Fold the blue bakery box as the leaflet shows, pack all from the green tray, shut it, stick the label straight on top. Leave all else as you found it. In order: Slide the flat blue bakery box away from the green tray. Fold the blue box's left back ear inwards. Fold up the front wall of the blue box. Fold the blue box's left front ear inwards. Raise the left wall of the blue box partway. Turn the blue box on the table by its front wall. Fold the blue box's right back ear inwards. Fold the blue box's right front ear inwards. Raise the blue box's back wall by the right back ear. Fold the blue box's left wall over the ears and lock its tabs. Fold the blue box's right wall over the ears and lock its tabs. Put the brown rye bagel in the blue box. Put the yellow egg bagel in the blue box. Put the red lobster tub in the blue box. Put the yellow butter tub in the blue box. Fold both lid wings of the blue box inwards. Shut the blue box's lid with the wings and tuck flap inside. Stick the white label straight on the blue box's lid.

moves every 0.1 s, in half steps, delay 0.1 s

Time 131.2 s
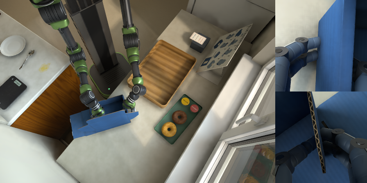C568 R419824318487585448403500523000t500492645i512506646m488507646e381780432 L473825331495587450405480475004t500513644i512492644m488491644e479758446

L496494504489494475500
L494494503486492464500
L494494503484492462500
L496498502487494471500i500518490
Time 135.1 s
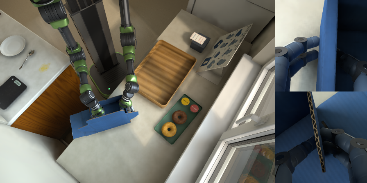C568 R419824318487584448403500523000t500492645i512506646m488507646e381780432 L473825331516580442404499472006t500513644i512490645m488490645e473763452

L496498500492498495500
L496492500493498489500
L494490499494498481500
Ri500491496 L494498501494498477500t500493498
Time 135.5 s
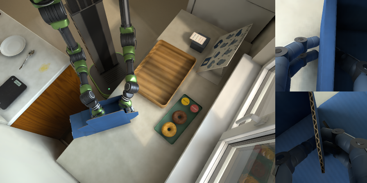C568 R419824317487585448403500523000t500492645i512506646m488506646e381780432 L473824331518580442404501472006t500513644i512490645m488490645e473764453

L496510502494498481500i500503499
L498522504493498489500
L500530504i500504499m500502500
L500538504t500492497
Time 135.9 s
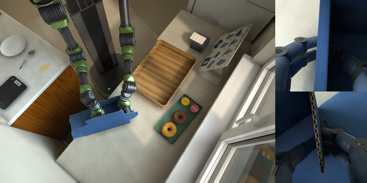C568 R419824317487585448403500523000t500492645i512506646m488506646e381780432 L472824330523578441404507472006t500513645i512490646m488491645e471764453

L502544504t500493497
L502546504492496495500
Lm500503499
hold
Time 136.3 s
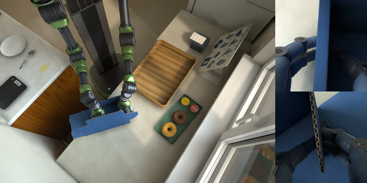C568 R419824317487584448403500523000t500492645i512506646m488506646e381780432 L472824330522578442404506472005t500513644i512490646m488490645e471763452

hold
L501542506
hold
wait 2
R502498502t500510496i500495498m500488494 L499526508486498497500
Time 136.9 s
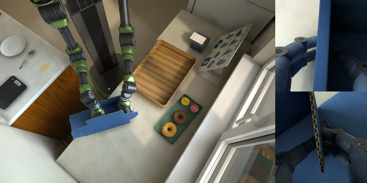C568 R419824317487584448403500523000t500492645i512506646m488506646e381780432 L472824330522578442404506472005t500513644i512490646m488491645e471763452

R502496502t500500499i500499500m500499500 L497510510482498500500t500495498i500503499m500502499
R502492502t500498500i500502500m500501500 L497496510480498502500t500498500i500501500m500501500
R502490502t500500499i500501500 L495480512478500504500t500501500i500499500m500499500
R500486502t500499500i500501500m500501500 L495470512480500502500t500502500i500498500m500498500
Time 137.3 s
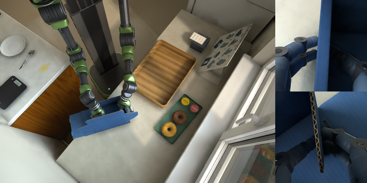C568 R419823317487585449403500523001t500490645i512507646m488508647e381780432 L472824330521577440404503471006t500513645i512489646m488489646e472764454

R500478504t500501500 L495456510t500500499i500501499m500501499
R496444516t500491500i500510500m500509500 L497430506492500499500t500501499i500500499m500500499
R491410527t500495500i500507500m500506500 L498406502498500500500t500504500i500497500m500497500
R480394534498492504500t500488500i500513500m500512500 L490396499504502500500t500515501i500486500m500485500
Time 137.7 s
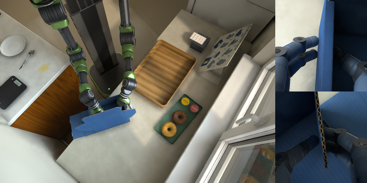C568 R419818318488585448403500523008t500486645i512512646m488512647e381780433 L471815331520573435404500471009t500515644i512488646m488488646e471768459

R468398533493484507500t500497500i500504500m500503500 L474402497506506497500t500516501i500485501m500484501
R457418530489472513500t500493500i500508500m500508500 L443434490509514491500t500510501
R447434525486464517500t500497500i500503500m500504500 L415470485510520485500
R441452524484458518500t500495500i500505500m500506500 L405510484510522483500m500498500
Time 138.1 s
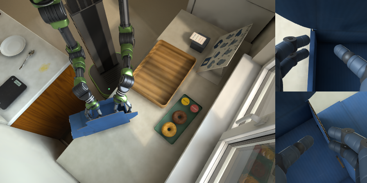C568 R414802323489582444401496513024t500479645i512520647m488520647e380781436 L465801330519575437403504476038t500529645i512474647m488473646e470767457

R437462522484456518500 L415542489510520485500
R437470522482456518500t500496500i500504500m500504500 L442574498507514489500i500499500
R439476522482456518500t500496500i500504500m500503500 L467596507
R439482522482456520500 L485600511
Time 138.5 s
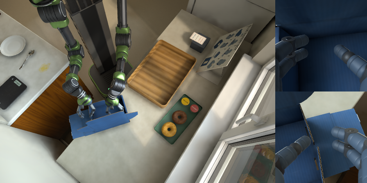C568 R403796326497575434402486489033t500474645i512524647m488525647e378781441 L452809328519576438402513486039t500529645i512473647m488472646e465763452

R439490522482456520500t500497500i500503500m500503500 L495592510
R437498522484456520500 L499574508
R437506522484456520500t500498500i500503500m500503500 L499558506
R437512522484456518500i500502500 L500536504
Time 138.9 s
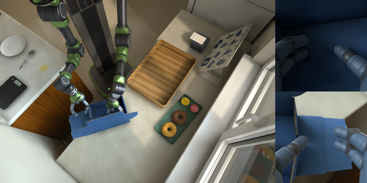C568 R393794329506569428409473467040t500471646i512528647m488528647e377781445 L451824329519577439402514487039t500529645i512473647m488472646e464762451

R438520520482456518500t500497500i500503500m500503500
R438528518482454518500t500498500m500502500 L503520506t500503501
R438536518482456520500t500497500i500503500m500503500
R438542518484456520500i500502500m500502500 Lm500501501
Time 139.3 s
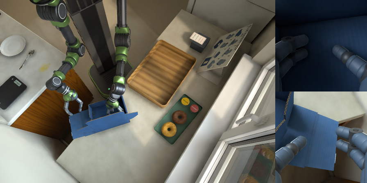C568 R383798333518562424424460449045t500469646i512530647m488530647e377781446 L451825329518576437402513487037t500526645i512472647m488472646e464761450

R438548518484456520500t500497500i500502500m500502500 Lt500504502
R438554518484456520500t500498500 Lt500505502
R440562518482456520500t500498500i500502500m500502500
R440570518484456520500i500502500m500502500 Lt500506502
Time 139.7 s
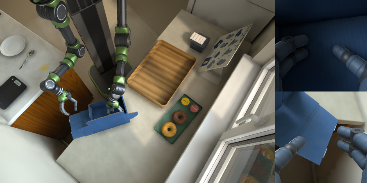C568 R373806335531557424444447437049t500466645i512532647m488532647e377781445 L451825329518576437402513487037t500527645i512472647m488472646e464761450

R444582516484458518500
R461598508488468515500t500499500 Lt500506502
R481608494493480509500 Lt500507502
R498584456494490503500
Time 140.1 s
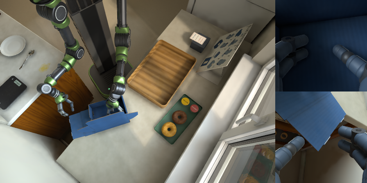C568 R365820337542554427464437432051t500465645i512534647m488534647e375781442 L451825329518576437402513487037t500527645i512472647m488472647e464761450

R506542422494498497500
R504486424499504492500 Lt500508502
R497444451508508485500
R494424479514512477500
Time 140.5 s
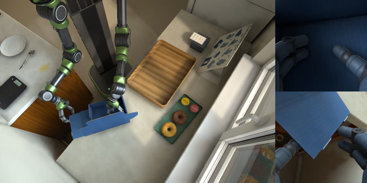C568 R365826327544552427463436432052t500465645i512534647m488534647e372780434 L451825329518576437402513487037t500527645i512472647m488473647e464762450

R497418492517514472500 Lt500509502
R504426498518516466500
R512432499518516462500t500501500 Lt500510502m500499501
R520438502518516460500
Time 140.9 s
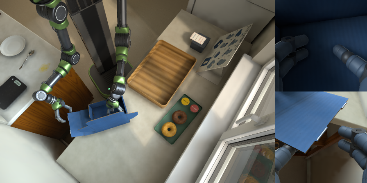C568 R365813326547551428448450431053t500464646i512534647m488534647e369780430 L451824329518576437402513487037t500527645i512472647m488473647e464762450

R528444503518516460500
R534448505518516460500 Lt500511501m500499500
R538452506518514462500t500501500
R530466505513510471500 Lm500498500
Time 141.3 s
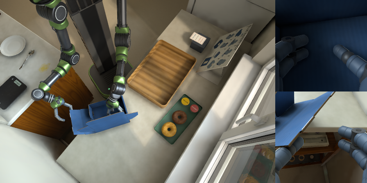C568 R369804326551548429433471432052t500464646i512534647m488534647e369780430 L451825329518576437402513487038t500528645i512472647m488473647e464762450

Rt500501500 Lt500511502
R506492501
hold
Lm500497501
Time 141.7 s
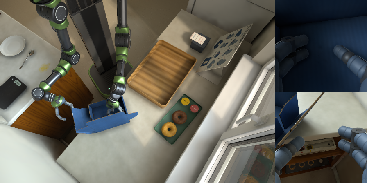C568 R372800326554546429428481433051t500465646i512534647m488534647e369780430 L451825329518576437402513487038t500528645i512472647m488473646e464762450

hold
R514492501505502492500 Lt500512503
R538478504512506483500t500499500
R562468504517508476500 Lm500496502
R576464502519508476500
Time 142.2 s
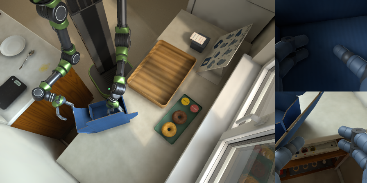C568 R375798327555545430426487434051t500465646i512534647m488534647e369780431 L451825329518576437402513487038t500528645i512472647m488473646e464762450

R583466496520508484500
R586470489519508496500 Lt500513502
R588476483516510504500 Lm500496501
R588482481515512510500
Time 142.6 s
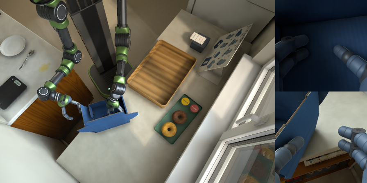C568 R388793326555549432422500437052t500465646i512534647m488534647e372780432 L451824329518576437402513487038t500528645i512472647m488473647e464762450

R589488479517516512500
R589496479517522514500 Lt500513502
R583508478518528516500 Lm500495501
R576522482518530518500
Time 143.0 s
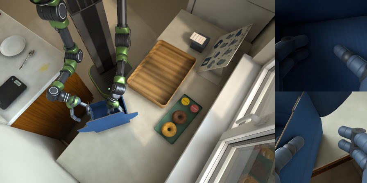C568 R402792322544559432417500445052t500465646i512534647m488534647e375780433 L451824329518576437402513487038t500528645i512472647m488473647e464762450

R564540482516530520500 Lt500514502
R550556485514528520500t500497500
R536566486512524517500 Lm500496500
R521570488508520517500
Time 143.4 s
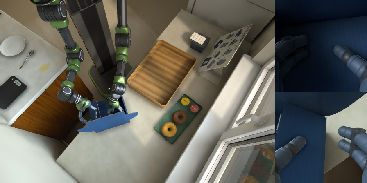C568 R412798319526569433409495459050t500466645i512534647m488534647e377780433 L451824329518576437402513487039t500528645i512472647m488472647e464762450

R513558491505514513500t500497500
R505538494 Lm500501500
Lm500503500
Rt500498501
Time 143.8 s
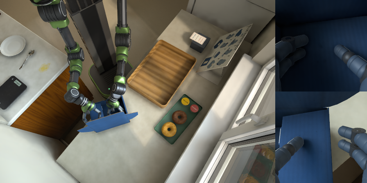C568 R414807318517573433406490466053t500464645i512534647m488534647e378781433 L452824329518576437402512487041t500529645i512472647m488469647e464762450

R500502500t500499501 Lm500504500
Lm500504499
Lm500504499
R500504498502500502500 Lm500504499
R503520492507504507500t500501500
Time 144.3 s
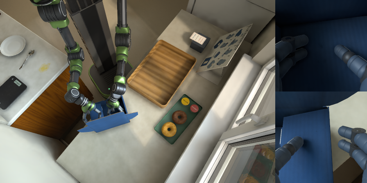C568 R414807318516573433406490466053t500464646i512534647m488534647e378781433 L452824329518576437402512487040t500529645i512472647m488472647e464762450

R508540485513508511500 Lm500500501
R504558480518508516500 Lm500499500
R496566478520508516500
R492552483517506512500
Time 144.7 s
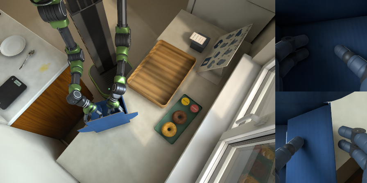C568 R415812317511577437406487468053t500464646i512534647m488534647e379780430 L452824329518576437402512487039t500529646i512472647m488473646e464762450

R495530491509502507500 Lt500512502
hold
Rt500501500
hold
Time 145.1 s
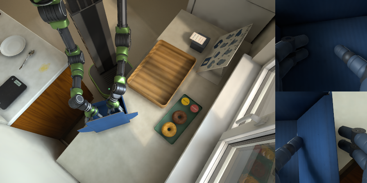C568 R414819315506582443406485469053t500464646i512534647m488534647e380779426 L452824329518576437402512487039t500529645i512472647m488473646e464762450

hold
R498506498502502500500t500504499i500497499m500497499
R496510498504502500500t500506499i500495499m500495499
R496514498506502501500t500506499
R496516498506500501500t500505500i500496500m500496500
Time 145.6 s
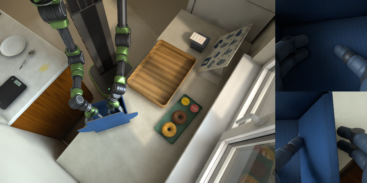C568 R414820315505583444406485470047t500467645i512531646m488531646e380779425 L452824329518576437402512487039t500529645i512472647m488473646e464762450

R496516498506500501500t500505500i500497500m500496500
R496516500506500501500t500505500i500497500
R496516500506502501500i500497500m500497500
R496516500506502501500t500505499i500497500m500497500
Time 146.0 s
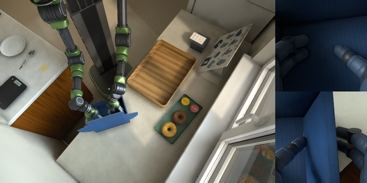C568 R413822315505584447406486469039t500471645i512527646m488527646e380779424 L452824329518576437402512487039t500529645i512472647m488473646e464762450

R496512498506502501500i500497500m500497500
R496510498506500499500 Lt500511502
R494508497506500497500
R494508497506500497500t500504500i500499500m500499500
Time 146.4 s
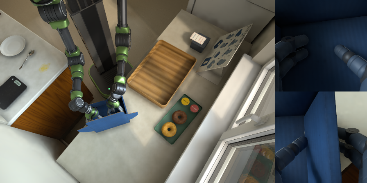C568 R414823315505586449406488469035t500472644i512524646m488524646e381778422 L452824329518576437402512487040t500529646i512472647m488473646e464762450

R494508497506500497500t500505500i500498500m500498500
R494508497507500495500t500506499m500498499
R490508497509500487500t500507498i500497499m500498499
R488508497510502477500t500508498m500498499
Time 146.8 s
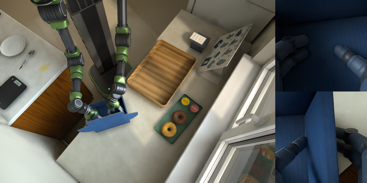C568 R414823315508588453405492469033t500472644i512523646m488522645e380778421 L452824329518576437402512487040t500529646i512472647m488472646e464762450

R486506495511502469500t500508498i500497499m500498499
R486504495512500463500t500510498i500496499m500495499 Lt500509502
R486502495512500461500t500511498i500495499 Lt500508502
R486502495512500463500t500512497i500495499m500495499 Lt500507502
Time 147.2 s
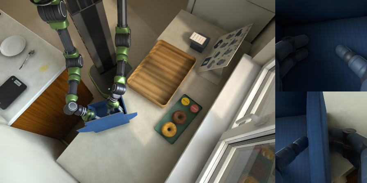C568 R412824314524588459406511469028t500475644i512519645m488519644e379777418 L451824329517576437402512487042t500532646i512472647m488472646e464762450

R488500497509500473500t500512497i500495499m500495499
Rt500514496i500495499m500494499 Lt500506502
Rt500515495 Lt500505501
Rt500517495i500496499m500494499 Lt500504501
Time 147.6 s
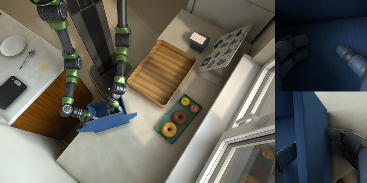C568 R412824314536585463408526470024t500475644i512515644m488517644e377777416 L451824329517576437402511487042t500532646i512472647m488472646e464762450

Rt500518494i500496499m500493499
Rt500519494i500495499m500492499 Lt500503501
hold
Rt500519493i500493498m500491498 Lt500502501
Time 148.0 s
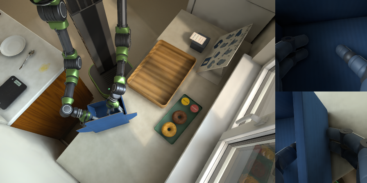C568 R412824314536585463408526470023t500476645i512515644m488517644e376776415 L451824329517576437402511487042t500532646i512472647m488472646e464762450

Rt500520492m500490497
Lt500501501
Rt500522492i500492497m500489497 Lt500501500
Rt500523491i500490496m500487496 Lt500501500
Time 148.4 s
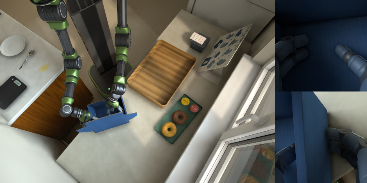C568 R412824314536585463408526470021t500477644i512515644m488516644e376776415 L451824329517576437402511487041t500531646i512472647m488472646e464762450

Lt500501500
Rt500522491i500489496m500486495 Lt500500501
Lt500500501
Rt500522490i500488495m500485494 Lt500497499i500502499m500501500
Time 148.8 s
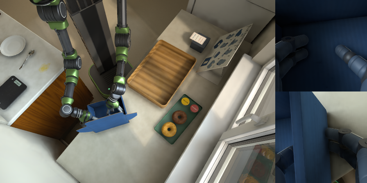C568 R411824314536585463408526470017t500481644i512513644m488515644e376776415 L451824329517576437402511487041t500531645i512472647m488472646e464762450

Rt500523490i500486495m500483494 Lt500494499i500505499m500504500
Rt500524489 Lt500491498i500507498m500507499
Ri500485494m500482493
Rt500523489i500484494m500481493 Lt500492498
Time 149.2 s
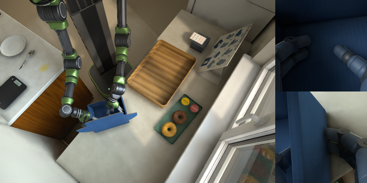C568 R411825314536585463408526470012t500484643i512512644m488514644e376776415 L451825329518576437402513487033t500526644i512477645m488473646e464762450

Rt500522489i500483493m500480492 Lt500498500i500499500m500504500
Rt500519491i500482492m500479491 Lt500501501i500497501m500502501
Rt500520490m500478491 Lt500504501i500496501m500500501
R504496502495500506500t500521489i500482491m500478490 Lt500505501i500496501
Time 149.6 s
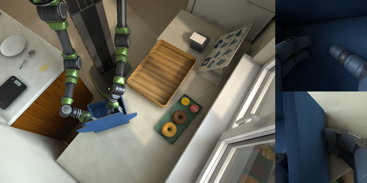C568 R411825314536586463408526470005t500489642i512509644m488512644e376777416 L451825328520576438402515487028t500521643i512477645m488475645e464761450

R506494505493500513500 Lm500499502
R508494505490502521500 Lt500506502
R507492507487502525500i500481490m500478489 Li500498501
R507490507485500527500
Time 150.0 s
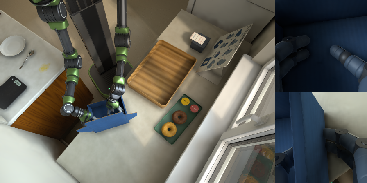C568 R411825314529587459406517470004t500490642i512510644m488511644e377777417 L451825328520576438402515487031t500522644i512475646m488475645e464761450

R507490507485500527500
R506490505490500515500
R502492502498500496500i500478489m500478489
R498492500504500480500
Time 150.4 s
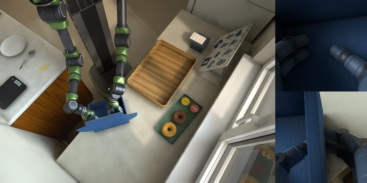C568 R411824314518587454405503470003t500490641i512511645m488511644e379778421 L451825329519576438402514487031t500522644i512473647m488474646e464761450

R496494500507500473500
R494492499507500471500
R492492497509500469500 Lm500498501
R492494497509500469500
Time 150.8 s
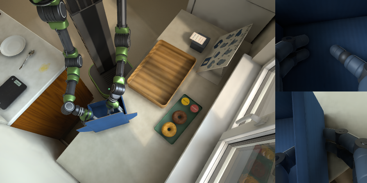C568 R411824314530585457406518470004t500489642i512509644m488511645e377778420 L451825329519576438402514487031t500522644i512473647m488474646e464761450

R490494497509500469500
R492494499507500475500t500522488i500481489
hold
hold
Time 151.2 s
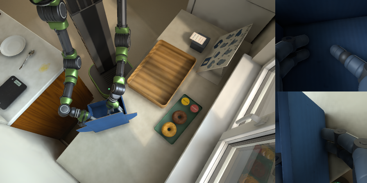C568 R410824314543582462410534472005t500488643i512508644m488511644e375777417 L451825329519576438402514487032t500523644i512473647m488475645e464761450

hold
hold
R500490502491500505500
R502488502482500516500t500518491i500487492m500483492
R504488502475500524500t500513494i500491495m500487494
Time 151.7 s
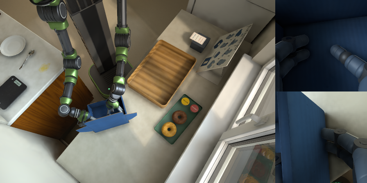C568 R410824314542582461410533472005t500488643i512508644m488511644e375777417 L451825329519576438402514487032t500523644i512473647m488475645e464761450

R504488504471502529500t500510496i500493496m500490496
R504490502471502531500t500507497i500495497m500491496
R504490504471502531500t500506498i500495498m500492497
R506494503475502528500t500505498i500496498m500494497
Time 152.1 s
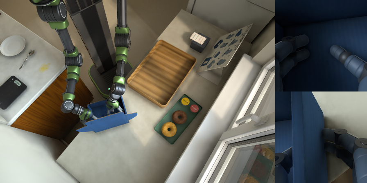C568 R410823314529581449406514469005t500487643i512508644m488510644e377779424 L451825328519576437402513487031t500523644i512473647m488475645e464761450

R506498505477502524500i500495498m500494498
R504508504484502515500t500506498
R502516504t500505499m500495499
R502524504494500503500m500496499
